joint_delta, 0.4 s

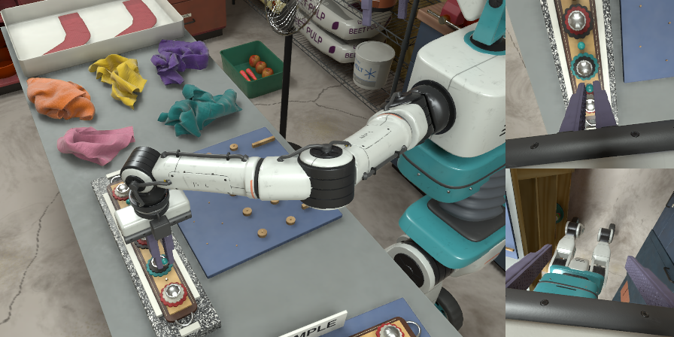R joints 118 22 -96 74 -47 106 -122, 425 -85 280, -29 12 -95, -2 -99 -12, 128. L joints 52 115 -69 71 109 -82 -47, 170 743 98, 0 0 -100, -8 -100 0, 13. Torso joints 353. Base. Camera -399 908 923, 59 -40 -71, -56 -83 0

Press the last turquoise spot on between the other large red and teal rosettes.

L504496478489502515486487 B500500500
